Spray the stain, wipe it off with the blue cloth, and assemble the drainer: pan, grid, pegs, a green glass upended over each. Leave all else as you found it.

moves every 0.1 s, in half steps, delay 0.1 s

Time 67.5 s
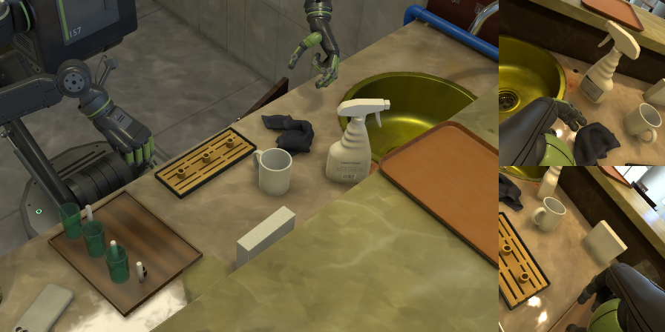C545 R441756508501600500590499457017t515524625i515569626m506543574r490540567l479540559e343724500 L539753582443559442419473552064t515493624i524414625m506414625r490460566l479461560e507733687

R445496458500520503500
R445498458498520501500
R446500460500520500500
R446504460501518502500
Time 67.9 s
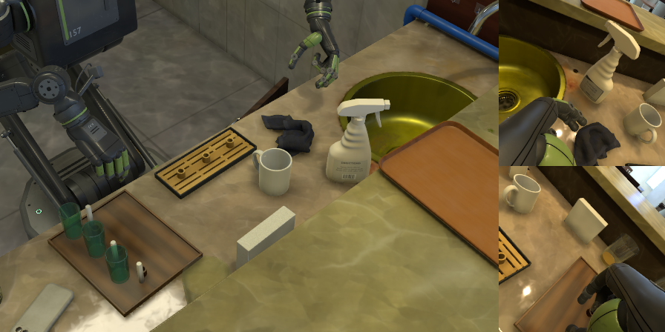C545 R429756498501600499582499443018t515524625i515569626m506543574r490540567l479540559e332722503 L539753582443559442419473552064t515493624i524414625m506414625r490460566l479461560e507733687

R453514464501516502500
R461524471500512500500
R474528483
R488524492
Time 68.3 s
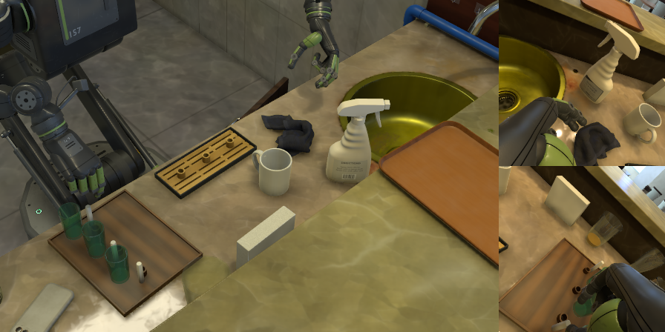C545 R420760491500600500576500435018t515524625i515569626m506543574r490540567l479540559e324722507 L539753582443559442419473552064t515493624i524414625m506414625r490460566l479461560e507733687

R495514497
hold
hold
hold
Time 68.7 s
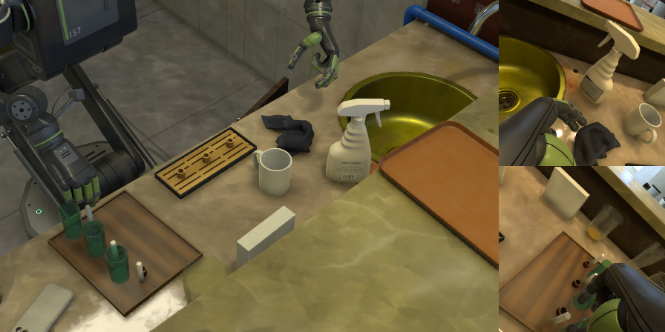C545 R419763490500600500576500435018t515524625i515569626m506543574r490540567l479540559e323723507 L539753582443559442419473552064t515493624i524414625m506414625r490460566l479461560e507733687

hold
hold
R501498502
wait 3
R498506501
R498516501t500503500i500498500
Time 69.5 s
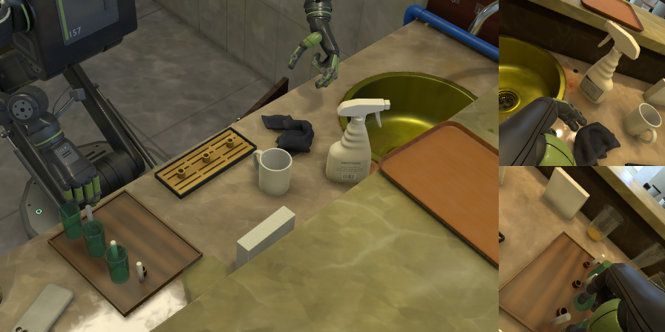C545 R419763490500600500576500435018t515524625i515569626m506543574r490540567l479540559e324723507 L539753582443559442419473552064t515493624i524414625m506414625r490460566l479461560e507733687

R498530501t500506499i500494499m500500499r500500499
R500538500t500505500i500496500m500500499
R500534500t500505499i500495499
R498526501t500503500i500497500m500500501
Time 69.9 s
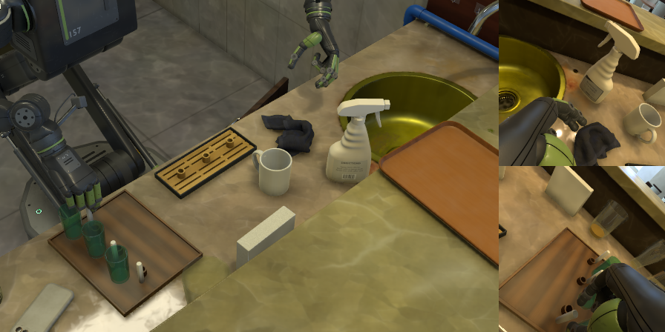C545 R419770490500600500576500435011t515529624i515565625m506543574r490540566l479540559e323725507 L539753582443559442419473552064t515493624i524414625m506414625r490460566l479461560e507733687

R498516501t499504500i500495500m500500501
R498508501
Rt500504500i501496500
Rt500504500i500495500
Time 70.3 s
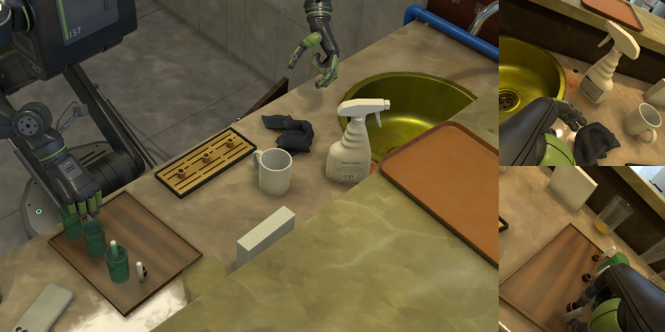C545 R419774490500600500576500435004t515533624i516560625m506543574r490540566l479540559e323725507 L539753582443559442419473552064t515493624i524414625m506414625r490460566l479461560e507733687

Rt500504500i500495500
Rt500501500i500498500
Rt501504498i501496498m500500499
Rt501507497i501494497m500500497r500500497l500500497
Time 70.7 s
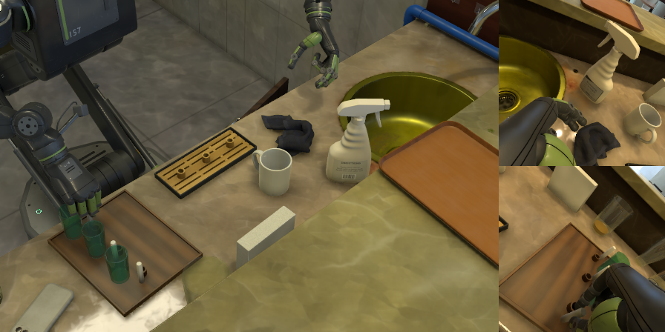C545 R419773490500600500576500435002t515534625i516558626m506543574r490540566l479540559e323725507 L539753582443559442419473552064t515493624i524414625m506414625r490460566l479461560e507733687

hold
Rt500508498i501493498m500500497r500500497
Rm500500497r500500497l501501498
Rm500500497r500500497l501501498
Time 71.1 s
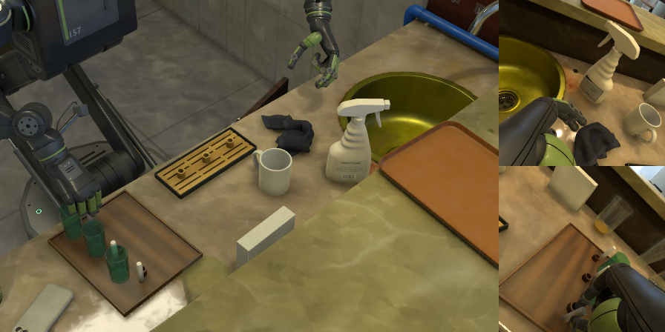C545 R419773490500600500576500435000t515536624i516557625m506544571r490540563l479540556e323725507 L539753582443559442419473552064t515493624i524414625m506414625r490460566l479461560e507733687

R497496500m500500497l500501498
R497490500t501507498m500500497r500501497l500500498
R500478500
R500460500m500500497l500501498
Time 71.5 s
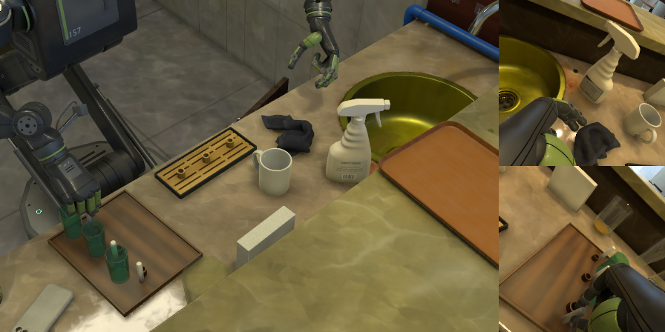C545 R419772490500600500576500435000t515536624i516557625m507544567r490541559l479541553e323725507 L539753582443559442419473552064t515493624i524414625m506414625r490460566l479461560e507733687

R500442503
R504428505m500501498r499501499
R513424512
R532438528500496500500e544486480
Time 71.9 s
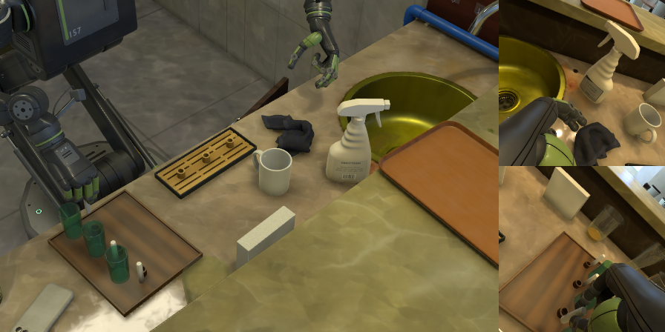C545 R420759491500600500576500435000t515536624i516557625m507544565r490541558l478542552e326722506 L539753582443559442419473552064t515493624i524414625m506414625r490460566l479461560e507733687

R550456541500492500500
R564478555500490500500
R574492563500488500500
R579498566500488500500
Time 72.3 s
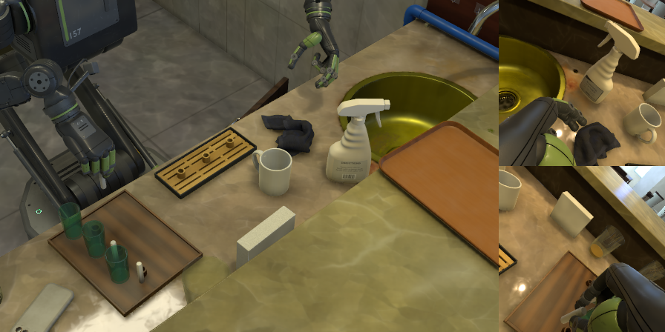C545 R432751501500600500580500440000t515536624i516557625m507545565r490542558l478542552e341721500 L539753582443559442419473552064t515493624i524414625m506414625r490460566l479461560e507734687

R578498565500488500500
R577500566500486500500
R578498567500486500500
R578498567500488500500
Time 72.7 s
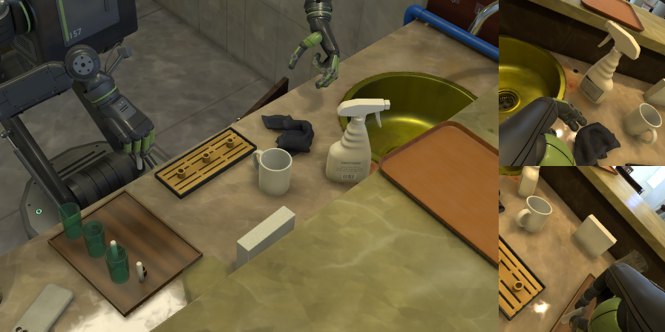C545 R450751516500600500586500448000t515536624i516557625m507545565r490542558l478542552e363722498 L539753582443559442419473552064t515493624i524414625m506414625r490460566l479461560e507734687

R577498566500488497500
R577498566500488497500
R577498566500488500500
R577498566500488500500
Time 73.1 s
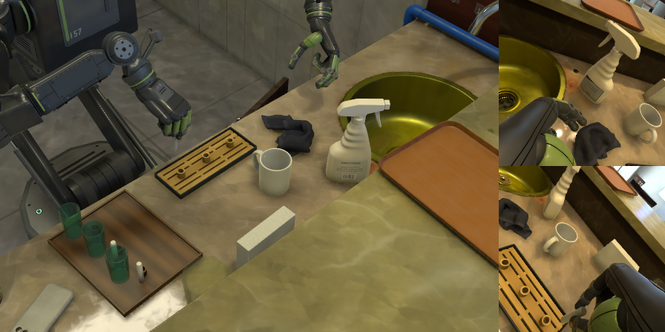C545 R468751530500600500590500456000t515536624i516557625m507545565r490542558l478542552e384722502 L539753582443559442419473552064t515493624i524414625m506414625r490460566l479461560e507734687

R575498564500488497500
R574504563500488497500
R568514560499488498500
R558528551499492498500
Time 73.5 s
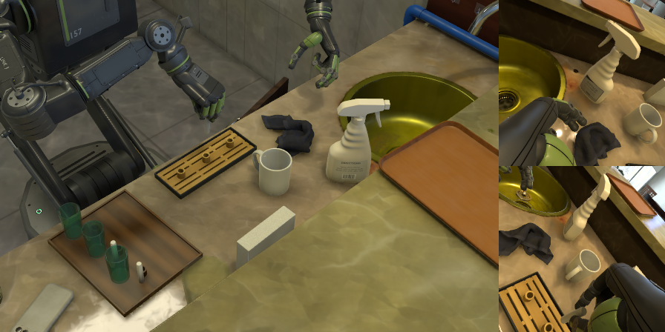C545 R485752545499600500594500465000t515536624i516557625m507545565r490542558l478542552e402721511 L539753582443559442419473552064t515493624i524414625m506414625r490460566l479461560e507734687

R544540538502496499500
R525538523
R511528512
R501514504
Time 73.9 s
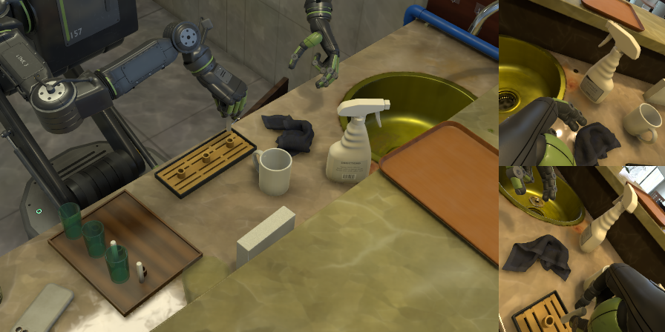C545 R494760552499600500595501468000t515536624i516557625m507545565r490542558l478542552e408725515 L539753582443559442419473552064t515493624i524414625m506414625r490460566l479461560e507734687

R498504501
hold
hold
hold
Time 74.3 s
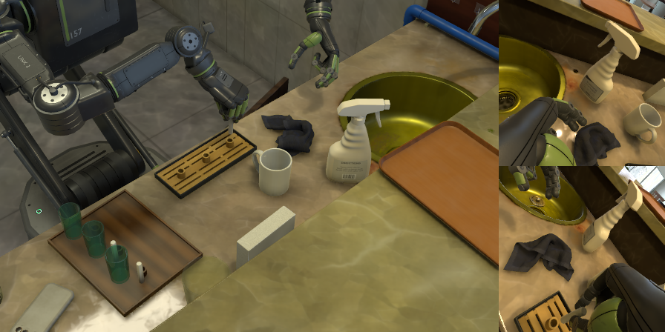C545 R494762552500600500595500468000t515536624i516557625m507545565r490542558l478542552e408725515 L539753582443559442419473552064t515493624i524414625m506414625r490460566l479461560e507734687

hold
R496496498
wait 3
R496502501499500498500
R494508505497500497500
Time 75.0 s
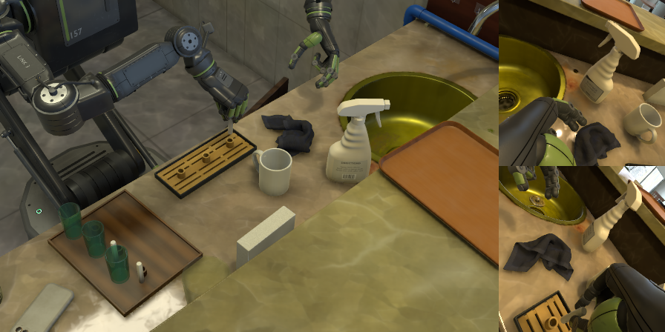C545 R494762552500600500595500468000t515536624i516557625m507545565r490542558l478542552e407725515 L539753582443559442419473552064t515493624i524414625m506414625r490460566l479461560e507734687

R494516508498500494500
R494520508498500494500
R494520505496500495500
R495518504497500497500
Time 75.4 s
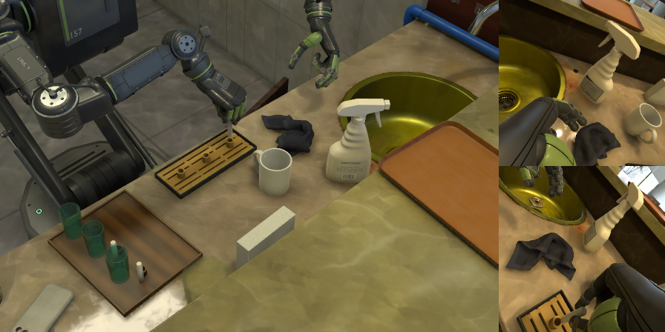C545 R493766553503600498595496468000t515536624i516557625m507545565r490542558l478542552e407728515 L539753582443559442419473552064t515493624i524414625m506414625r490460566l479461560e507734687

R497514503
R497512500
R497510500
R497506500
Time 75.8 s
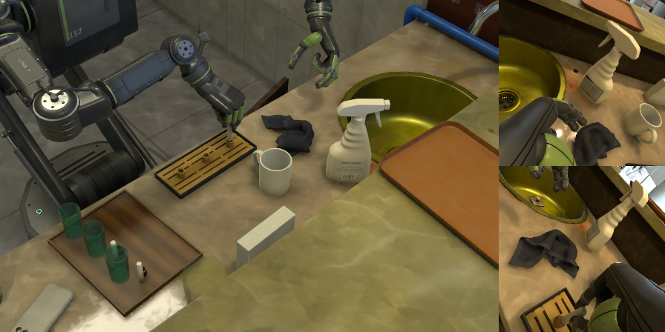C545 R493769554504600497595495468000t515536624i516557625m507545565r490542558l478542552e406730515 L539753582443559442419473552064t515493624i524414625m506414625r490460566l479461560e507734687

hold
R497502500
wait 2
R497504500t501510497i502489496m500500499r500501499
R497506500t501508498i502492497
Rt500502499i500497499m500500499
Rt500499500i499502500m500500501r500499501
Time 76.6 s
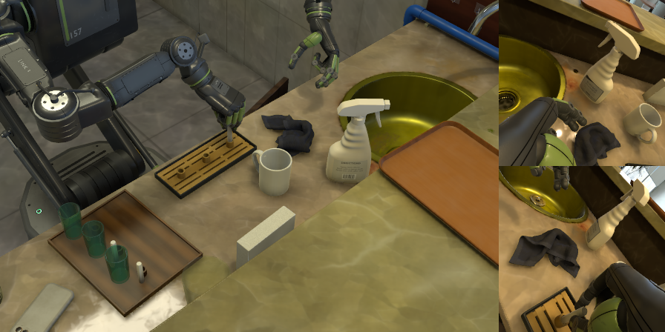C545 R493770554505600497594495468000t515536624i517557625m507545564r490542557l478542552e406730515 L539753582443559442419473552064t515493624i524414625m506414625r490460566l479461560e507734687

Rt500496500i499504500m500500501
Rt500495500i499505500
Rt500491500i499510500m500500502r500500503l500500502
Rt500493500i499508500m500499507r500500504l500498505
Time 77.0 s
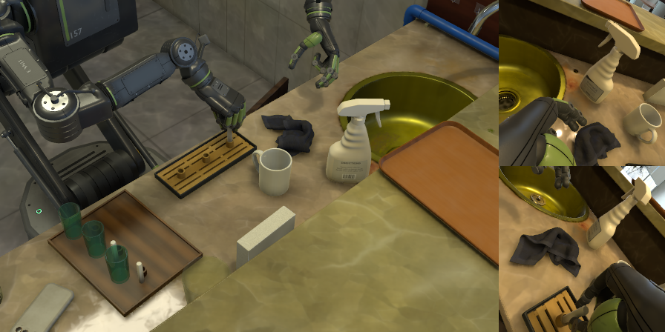C545 R493771554504600497595495468007t515532624i515562625m507545565r490541558l478542552e406730515 L539753582443559442419473552064t515493624i524414625m506414625r490460566l479461560e507734687

Ri500505500r500499503l500499504
Rm499501504r500500502
R497494500m499500502r500500502l500500502
R497492500m500500502r500500502
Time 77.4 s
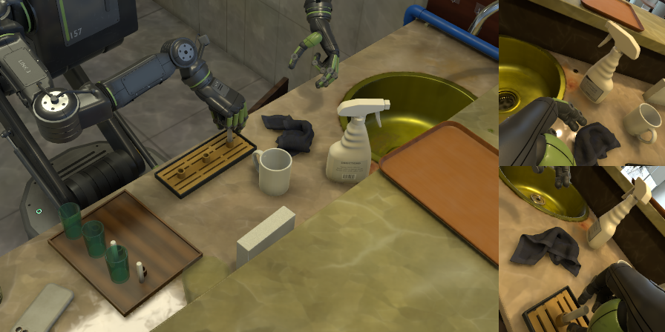C545 R493771554504600497595495468016t515526624i515568625m506544571r490541562l478540556e406730515 L539753582443559442419473552064t515493624i524414625m506414625r490460566l479461560e507734687

R497488500m500499503r500500502
R497480500m500500502r500500502l501500501
R497468500r500500502
R497460500
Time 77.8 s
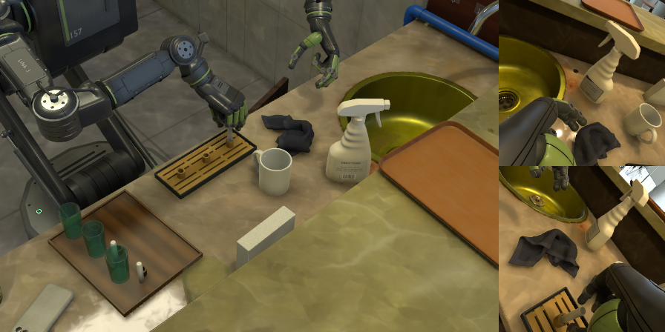C545 R493767554504600497594495468016t515526624i515568625m506544574r490541564l478540558e406728515 L539753582443559442419473552064t515493624i524414625m506414625r490460566l479461560e507734687

R491464502r500499501l500499501
R484476506
R477486507
R476494505e489510494
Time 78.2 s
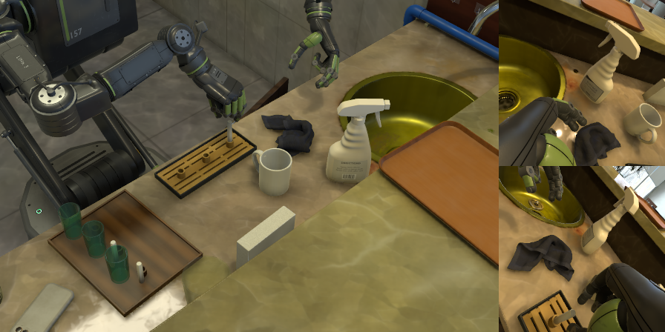C545 R491761554504600497595495468016t515526624i515568625m506544574r490540566l478539559e406725514 L539753582443559442419473552064t515493624i524414625m506414625r490460566l479461560e507734687

R481504503e492514497
R490510504e496510498
R494516502e501506502
R498518501
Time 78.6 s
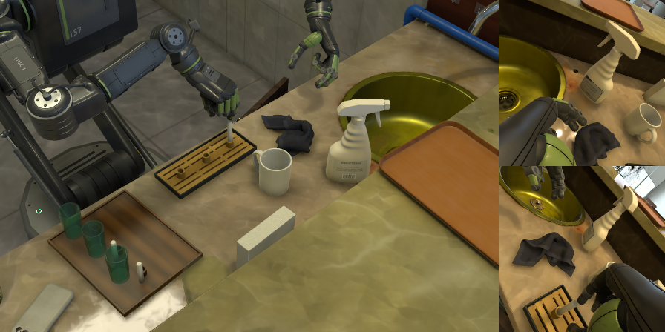C545 R488763555504600497595495468016t515526624i515568625m506544574r490540566l478539559e405727513 L539753582443559443419473552064t515493624i524414625m506414625r490460566l479461560e507733687

R497520500
R494526500
R493534498
R493536498i499501501
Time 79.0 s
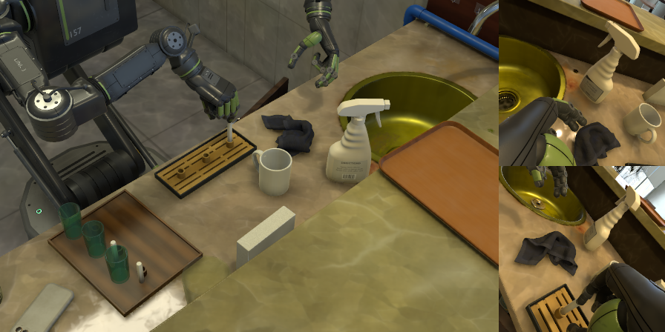C545 R488765556506600497594493468015t515526624i516566624m506544574r490540566l478539559e404728513 L539753582443559442419473552064t515493624i524414625m506414625r490460566l479461560e507733687

R493540498
R493540495i498506503
Ri498508503
Ri498510504
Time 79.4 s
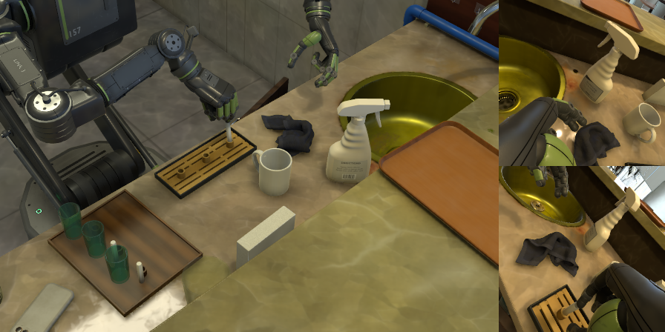C545 R488766556508600496594491468012t515526624i516561623m506544574r490540566l478539559e404729513 L538752582443559442419473552064t515493624i524414625m506414625r490460566l479461560e507733687

Ri498511504
Ri498513504
Ri498514503
R493538492i498515503
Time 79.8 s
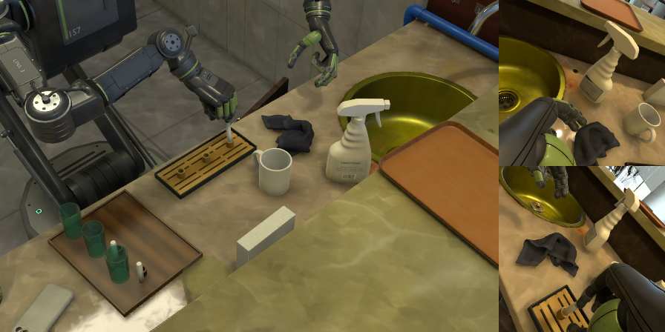C545 R488766556509600496594491468013t515526624i515562624m506544574r490540566l478539559e404729513 L538752583443559442419473552064t515493624i524414625m506414625r490460566l479461560e507733687

R495536491i498515503
R496530490i498515503
R498520491
R498514494i500502500
